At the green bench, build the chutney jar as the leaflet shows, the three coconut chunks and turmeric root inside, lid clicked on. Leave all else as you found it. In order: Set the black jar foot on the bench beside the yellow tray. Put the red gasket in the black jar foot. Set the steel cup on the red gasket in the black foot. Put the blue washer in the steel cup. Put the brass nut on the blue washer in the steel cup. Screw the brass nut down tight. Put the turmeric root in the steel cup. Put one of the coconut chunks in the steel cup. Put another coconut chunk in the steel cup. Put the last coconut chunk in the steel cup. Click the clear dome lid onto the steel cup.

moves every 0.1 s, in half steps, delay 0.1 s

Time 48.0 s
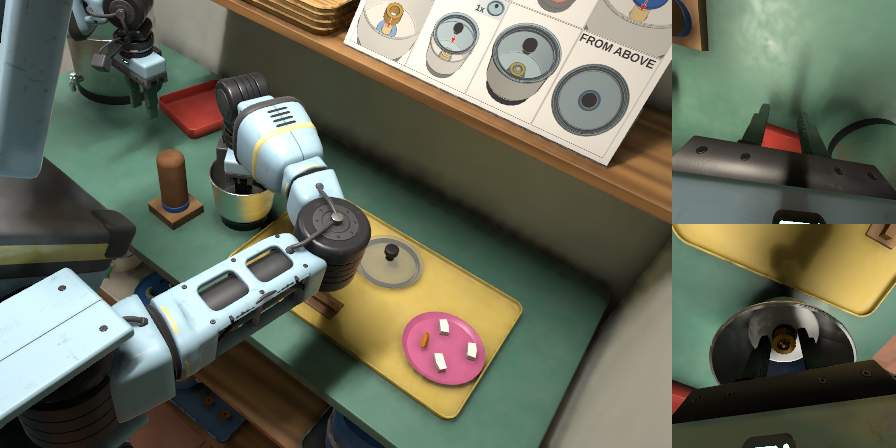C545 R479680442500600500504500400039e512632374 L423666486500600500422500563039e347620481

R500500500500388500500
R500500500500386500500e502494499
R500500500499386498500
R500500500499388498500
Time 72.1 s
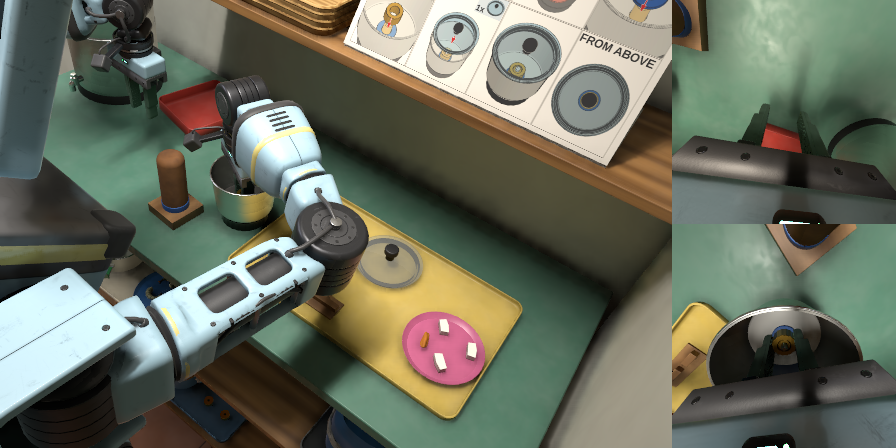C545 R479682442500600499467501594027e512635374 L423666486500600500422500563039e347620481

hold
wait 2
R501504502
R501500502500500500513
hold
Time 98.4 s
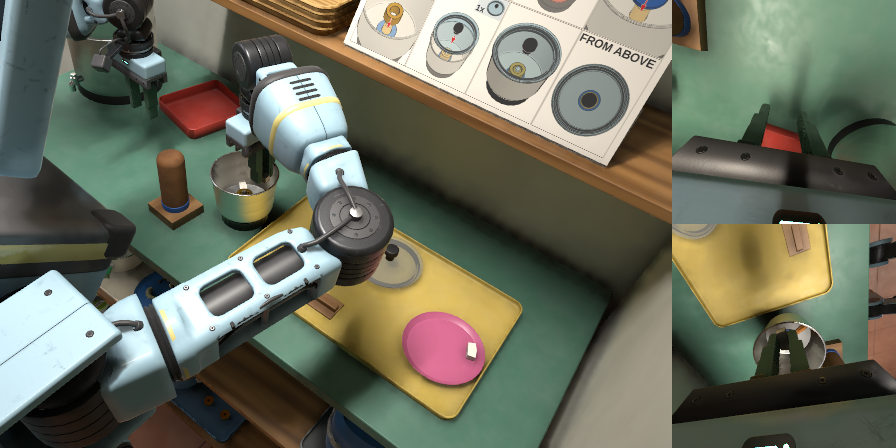C545 R486660435501600500432500426014e517621367 L423667486500600500422500563039e347619481

Re496500505
R500502500501500502500
R502502499
hold
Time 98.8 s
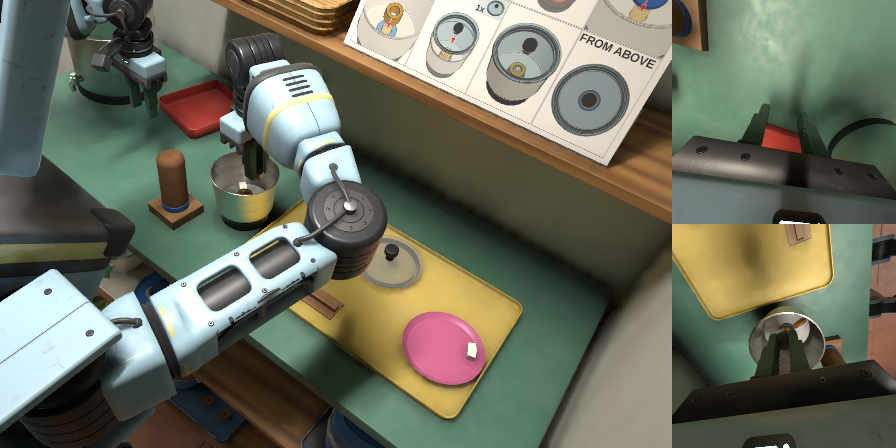C545 R484661437500600500433500426014e515621369 L423666486500600500422500563039e346619481

hold
hold
R503528501
R506558503
R505582502
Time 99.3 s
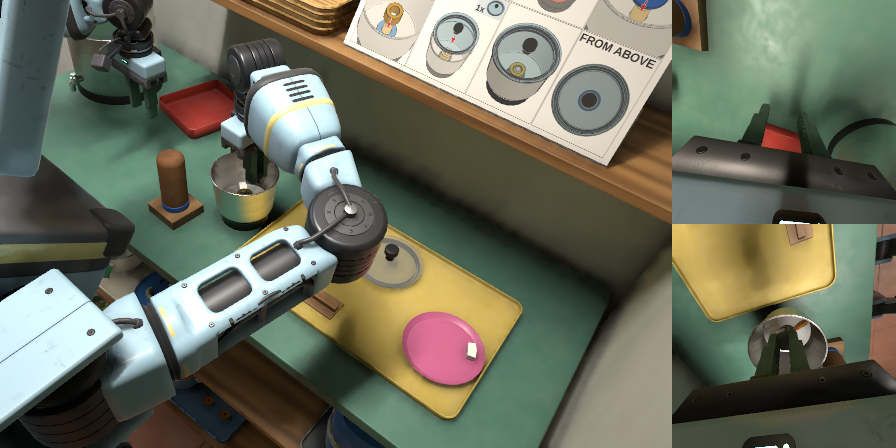C545 R485665437500600500433500426014e516622369 L423666486500600500422500563039e346619481

R503586501
R500570500e504532495
R500544500500500500510
R500520500500500500507
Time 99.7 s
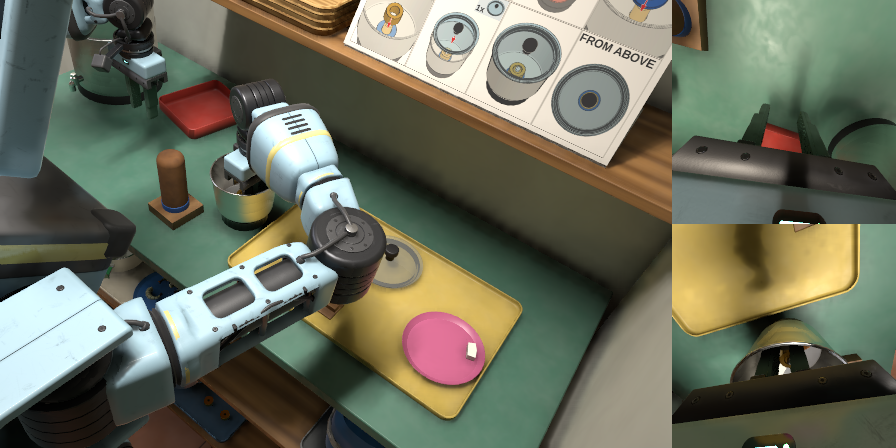C545 R486681437500600500433500426014e517631368 L423667486500600500422500563039e347619481

R500506500
hold
hold
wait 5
R498474501
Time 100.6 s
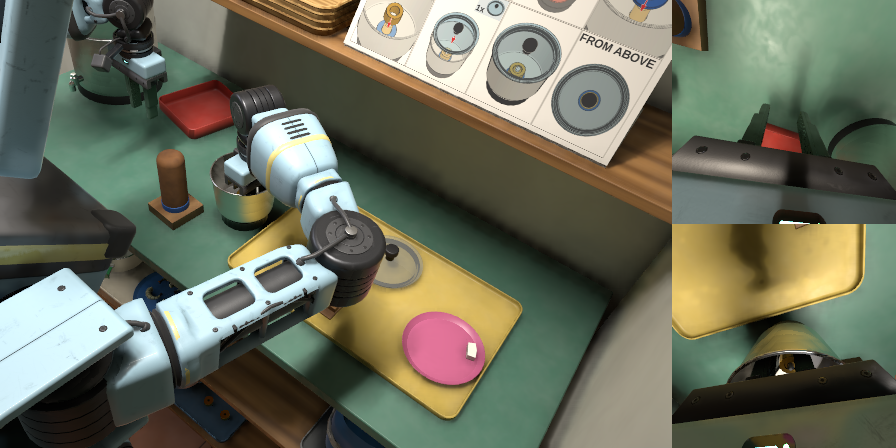C545 R486682437500600500433500426021e517632368 L423667486500600500422500563039e347619481

R496446505
R494420506
R496410502500502500500
R521424484500510500500e510456481
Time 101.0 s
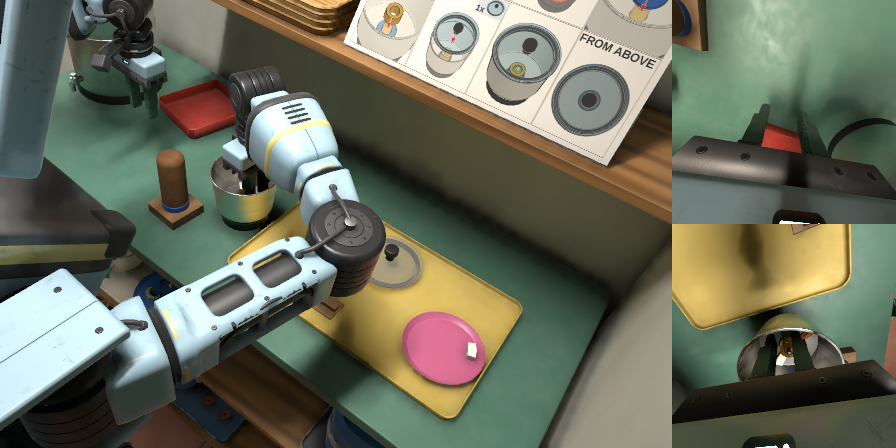C545 R485672438500600500433500426021e516627369 L423667486500600500422500563039e347619481

R550452463500518500503
R572484449500524500500
R582506441500526500500
R583516439500528500500
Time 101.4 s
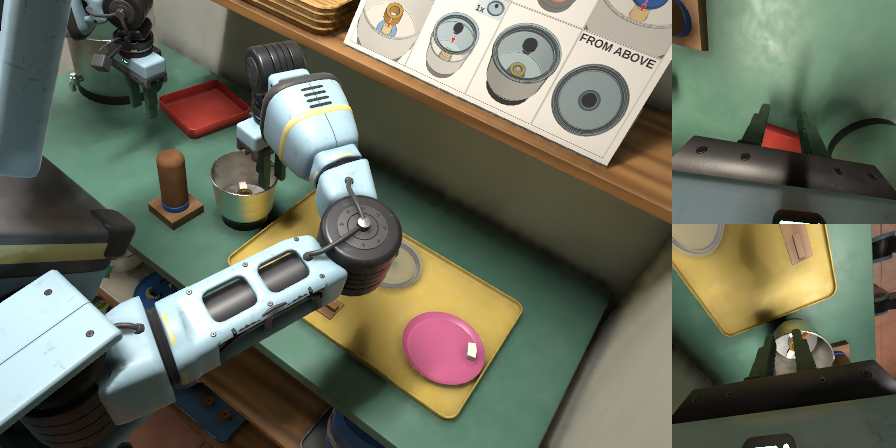C545 R494660431500600500425500434024e521622362 L423667486500600500422500563039e346619481

R583516439500528500500e536512423
R584516440500526500500e529506425
R584514440500526500500e524506423
R584516440500528500503e519508430
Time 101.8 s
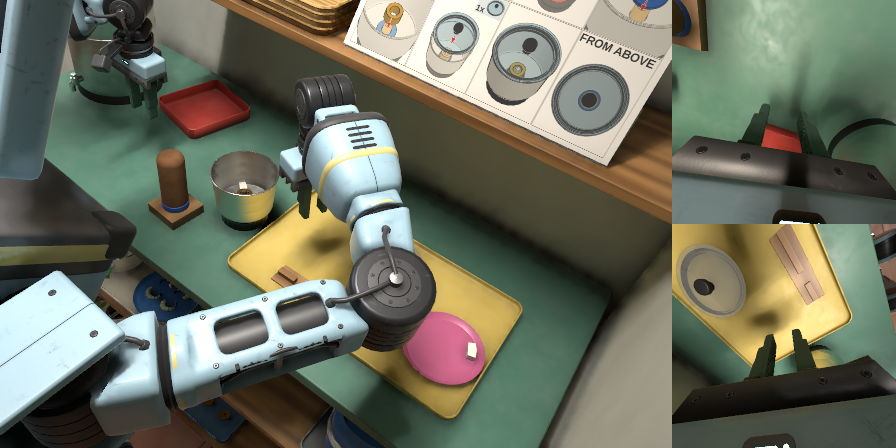C545 R512664418500600500413500451024e529624345 L423667486500600500422500563039e346620481

R585518439500528500500e515512432
R584516440498528501500e511510437
R584512440500528500500e507506439
R583516439500526500500e505506443
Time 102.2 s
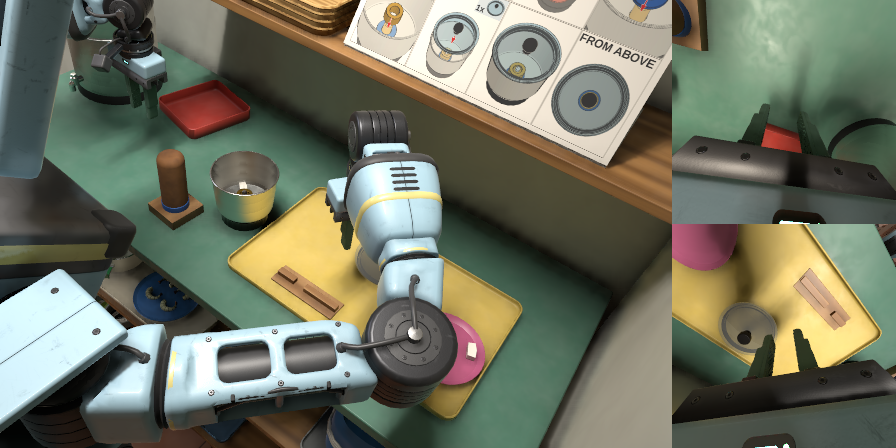C545 R531667404500600500404500471027e533626329 L423667486500600500422500563039e346619481

R584516438500526500500e502506442
R584516440500528500503
R582516441500528500500
R584514440500528500500
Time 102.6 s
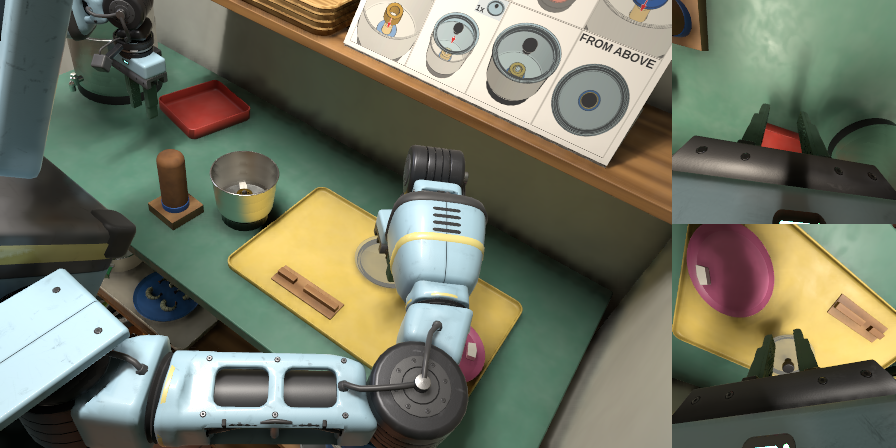C545 R549671391500600500400500491029e533628317 L423667486500600500422500563039e346619481

R584514440499528498500
R584516440499526498500
R578516443500526500500e498496480
R563512456500520500503
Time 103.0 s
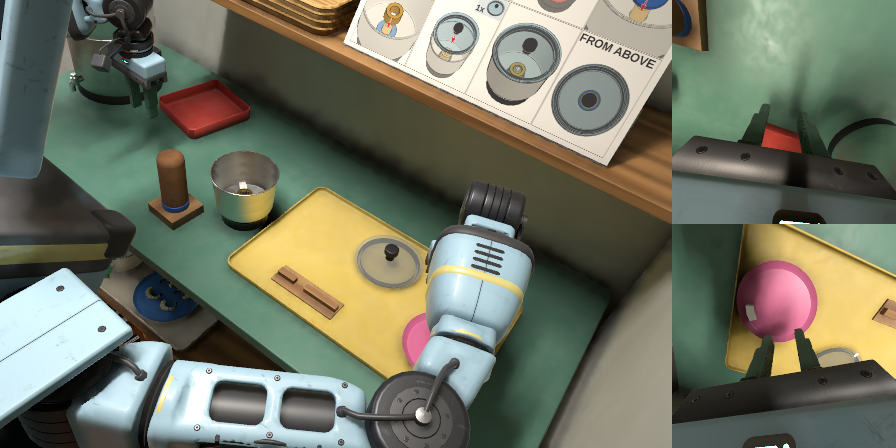C545 R567674377500600500401500512030e533630310 L423667486500600500422500563039e346619481

R544506469499514498500
R523504483499508498500
hold
hold
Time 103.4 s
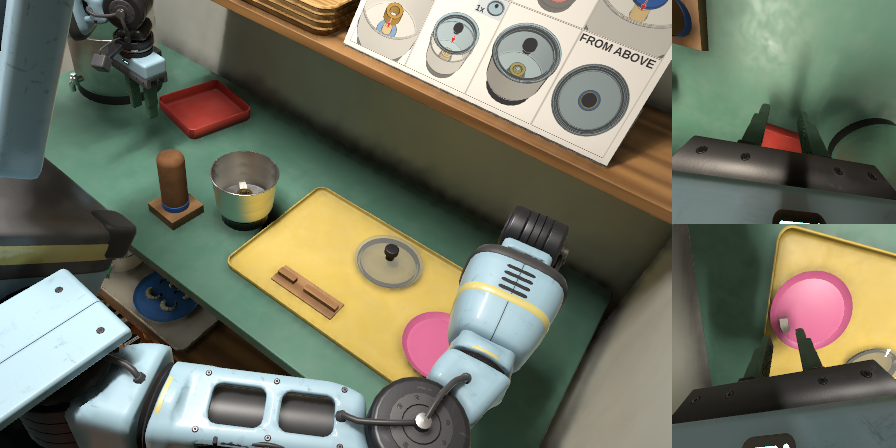C545 R578676370500600500403500523033e533629309 L423667486500600500422500563039e346620481

hold
hold
R499510503499504494497
R499524503497508486496
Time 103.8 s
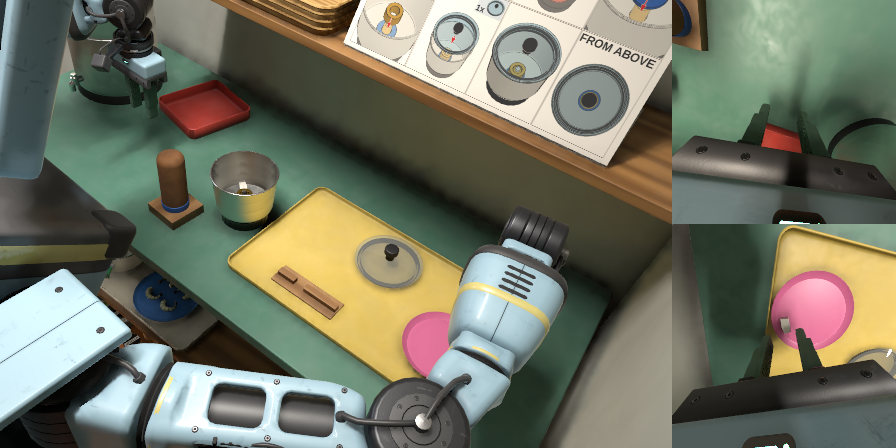C545 R578676370500600500403500524033e533629309 L423667486500600500422500563039e347620481

R496538502496510480500
R496544502495510478497
R498540501496508484500
R500532500499504494497
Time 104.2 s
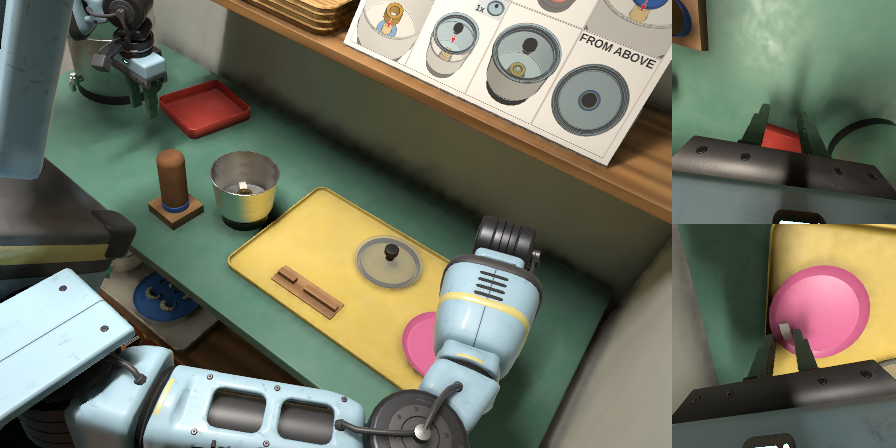C545 R577683370514599496406514530026e532632306 L423667486500600500422500563039e347620481

R500518500
R500506500
hold
R500500500500500500497
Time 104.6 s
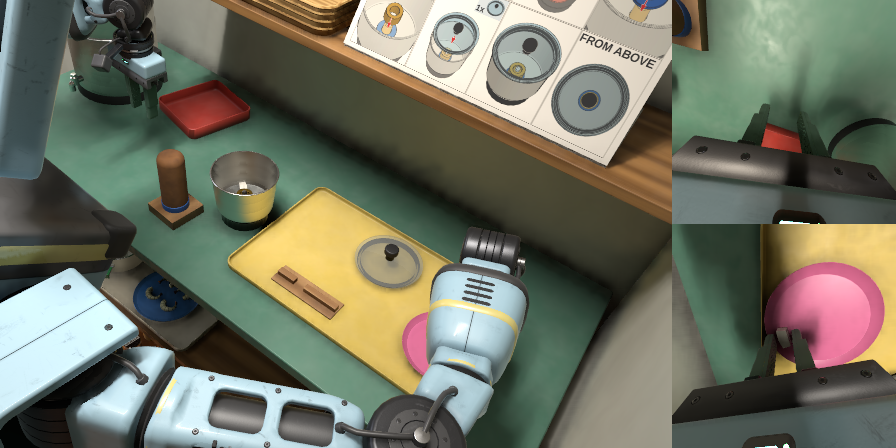C545 R577688370517598495407517532023e532633306 L423667486500600500422500563039e347620481

hold
R500500500500500500497
hold
R500500500500498500497
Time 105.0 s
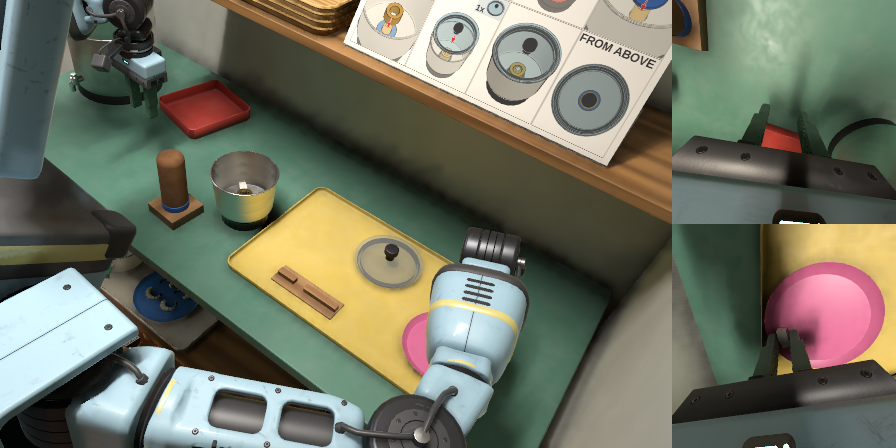C545 R577688370517598495407517532017e532633306 L423667486500600500422500563039e347620481

hold
R500500500500500500497
hold
R498486501
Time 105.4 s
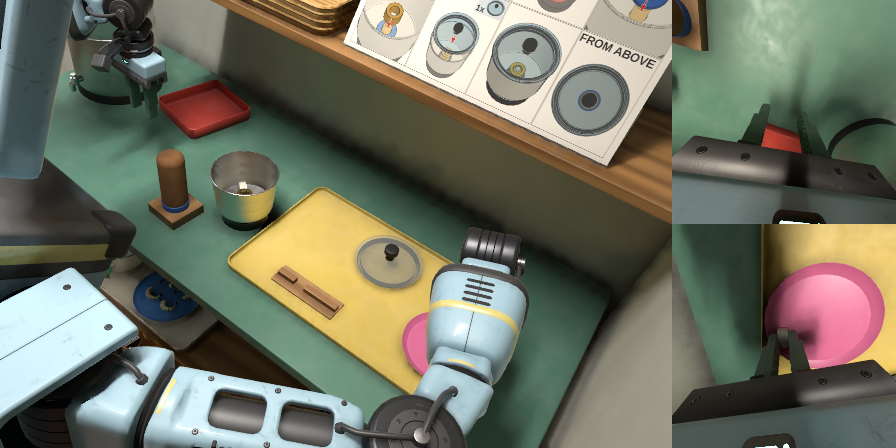C545 R577688370517598495407517531014e532633306 L423667486500600500422500563039e347620481

R493462504498498501500
R475450516498488501500
R449458535499474503500
R430470547497466504500e502486517
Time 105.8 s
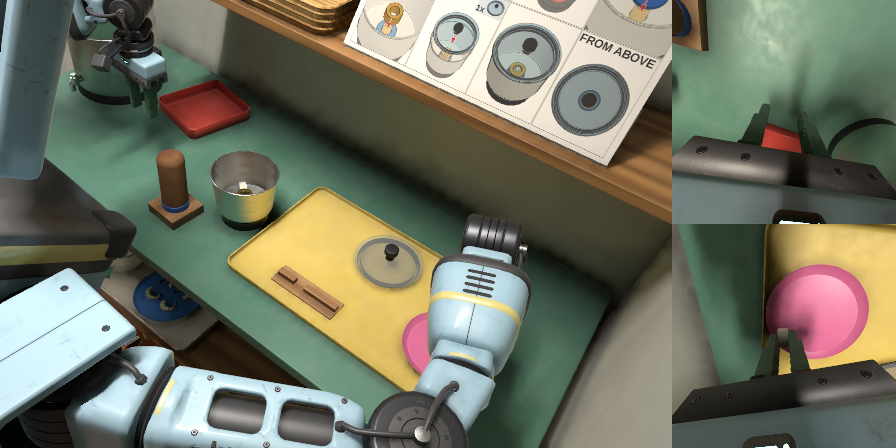C545 R575681372516599495405517527014e532631306 L423667486500600500422500563039e347620481

R424476553497464504500e503486521
R422480554497464504500
R421482552497464504500
R422480554497464504500
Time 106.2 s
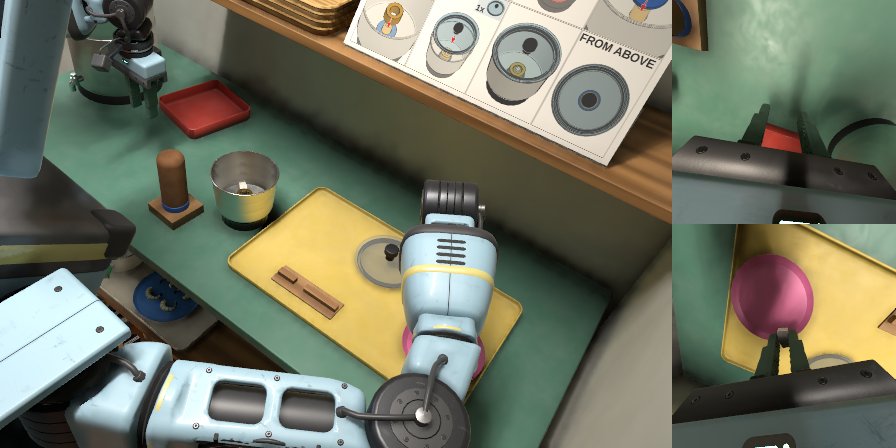C545 R559676383515599498401515501014e533629310 L423667486500600500422500563039e347619481

R424480553497464504500
R422482554497464504500e501488543
R423482551497464504500
R423480551497464504500
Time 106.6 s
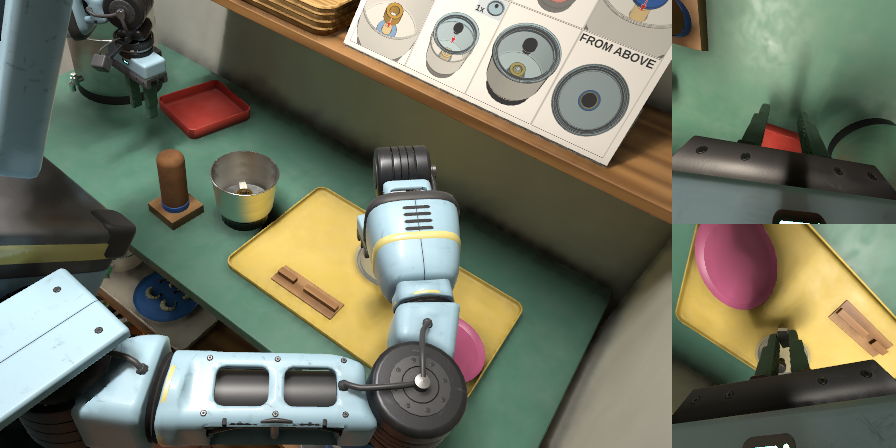C545 R542671395513599500404512474014e533628320 L423667486500600500422500563039e347619481

R421480552497464504500
R421482552497464504500
R421482552497462504500e490486560
R424480553497464504500
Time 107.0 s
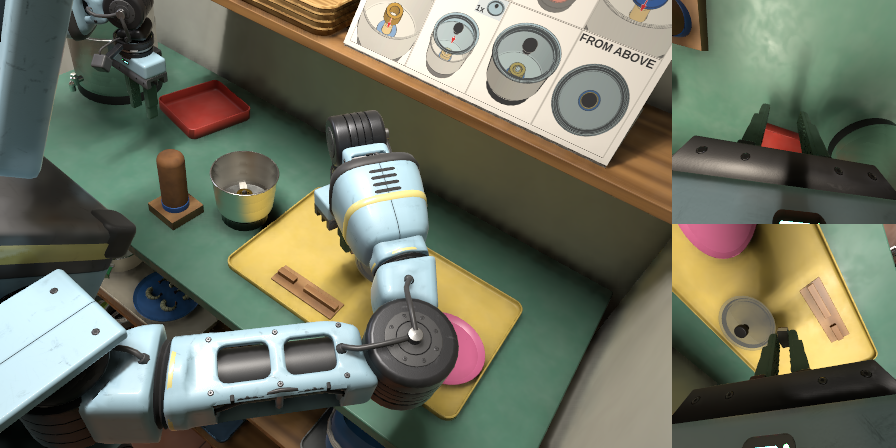C545 R525667406510600501415509448014e532626332 L423667486500600500422500563039e347619481

R424480553497464504500
R421480552497464504500
R421480552497464504500
R423482551498464505500e470484569
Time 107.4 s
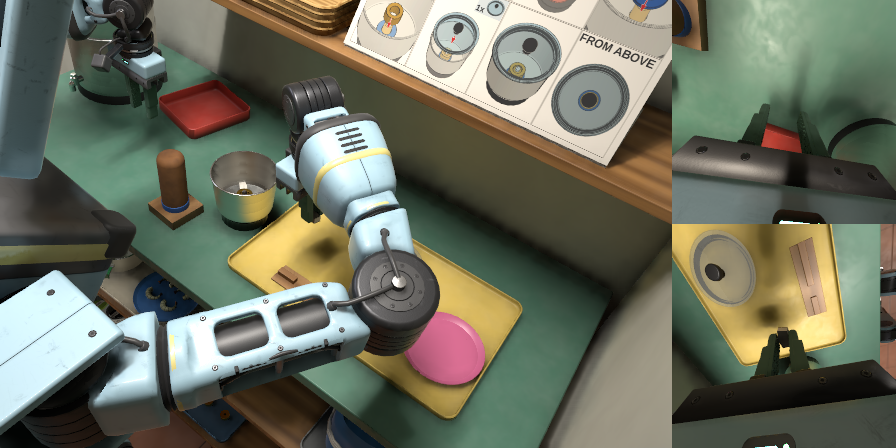C545 R508663418507600501432506427014e528623347 L423667486500600500422500563039e347619481

R423484551498464505500
R423488551499464503500
R421496552499462503500
R424500553497464504500
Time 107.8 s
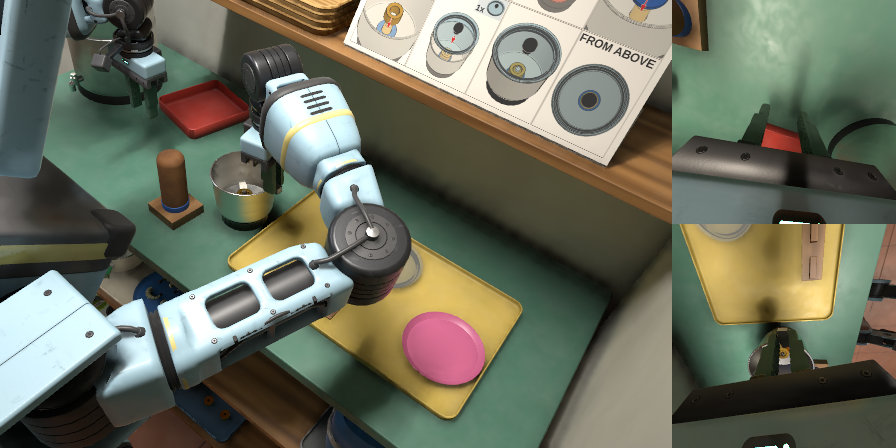C545 R491659430503600501455503411014e521621362 L423667486500600500422500563039e347619481

R424502553497464504500
R433502544499468503500e455492552
R449504532499476503500
R470504521501486502500
